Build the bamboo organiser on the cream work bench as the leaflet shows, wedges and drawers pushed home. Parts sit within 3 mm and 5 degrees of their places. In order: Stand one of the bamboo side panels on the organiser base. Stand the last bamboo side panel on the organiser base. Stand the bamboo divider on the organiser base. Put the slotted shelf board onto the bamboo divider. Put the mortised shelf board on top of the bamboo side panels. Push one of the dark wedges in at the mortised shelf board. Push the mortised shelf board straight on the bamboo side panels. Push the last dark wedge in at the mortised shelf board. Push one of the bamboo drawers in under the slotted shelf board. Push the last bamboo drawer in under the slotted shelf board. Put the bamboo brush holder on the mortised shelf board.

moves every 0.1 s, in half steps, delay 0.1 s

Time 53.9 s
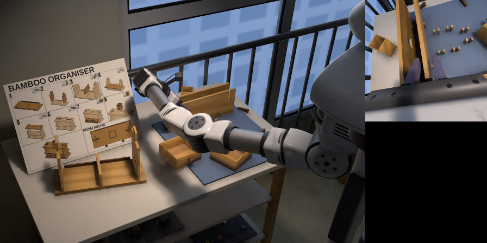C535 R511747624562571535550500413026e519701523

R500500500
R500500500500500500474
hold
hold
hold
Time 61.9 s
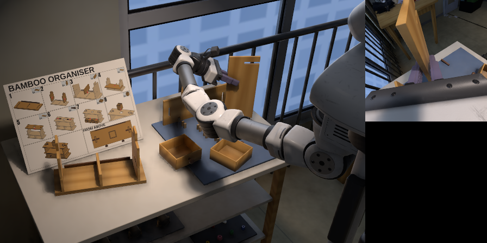C535 R557721629593537508508500400016e530701539

R506520500504500464500
R506518500504500466500
R504512500503500475500
hold
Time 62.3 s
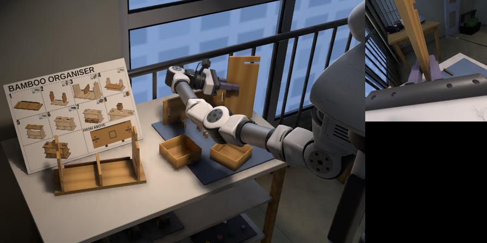C535 R558725629599510508508500400016e536707543

R500500500499500498500
hold
R500500500500500500483
hold
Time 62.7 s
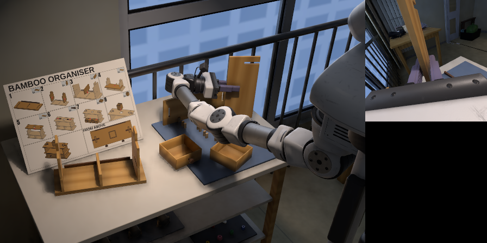C535 R558725629599509508508500400016e537707543

hold
hold
hold
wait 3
R500482500
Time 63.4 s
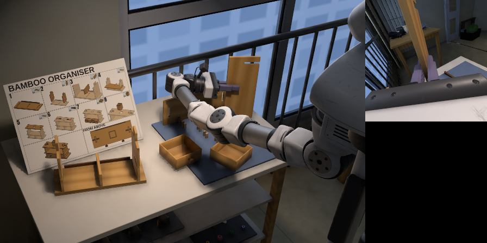C535 R558725629599509508508500400007e537707543

R497462499498498501500
R485448489492492501500
R473446478485484499500
R457456465480478497500
